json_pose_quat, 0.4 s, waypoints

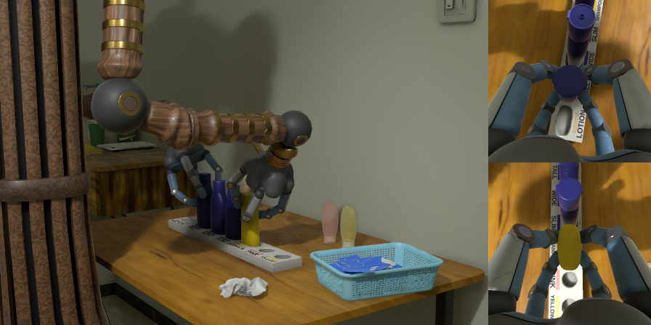R 389 -92 114, -9 64 -77, 78 -43 -45, 38, tips 0 -29 178, 28 1 178, 2 28 178, -28 -1 178. L 356 135 108, 20 -59 -78, -50 -75 44, 48, tips 0 33 178, 31 0 179, 0 -35 178, -31 1 178. Camera -340 -1623 495, 42 90 -15, 91 -42 -1
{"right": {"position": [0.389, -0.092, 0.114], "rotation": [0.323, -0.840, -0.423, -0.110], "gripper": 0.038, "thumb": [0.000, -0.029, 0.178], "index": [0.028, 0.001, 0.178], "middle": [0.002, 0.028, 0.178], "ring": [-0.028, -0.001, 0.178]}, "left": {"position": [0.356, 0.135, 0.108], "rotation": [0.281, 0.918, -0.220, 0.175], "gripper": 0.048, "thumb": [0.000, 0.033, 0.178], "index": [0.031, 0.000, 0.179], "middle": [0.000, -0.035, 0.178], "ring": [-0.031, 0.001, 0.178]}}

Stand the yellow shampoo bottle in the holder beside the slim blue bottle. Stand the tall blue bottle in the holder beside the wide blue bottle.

{"right": {"gripper": 0.023, "thumb": [0.001, -0.022, 0.175], "index": [0.017, -0.005, 0.174], "middle": [-0.005, 0.019, 0.174], "ring": [-0.018, 0.005, 0.174]}, "left": {"position": [0.356, 0.134, 0.108], "rotation": [0.281, 0.917, -0.221, 0.177], "gripper": 0.033, "thumb": [0.000, 0.026, 0.175], "index": [0.019, 0.005, 0.173], "middle": [-0.004, -0.025, 0.174], "ring": [-0.021, -0.004, 0.174]}}
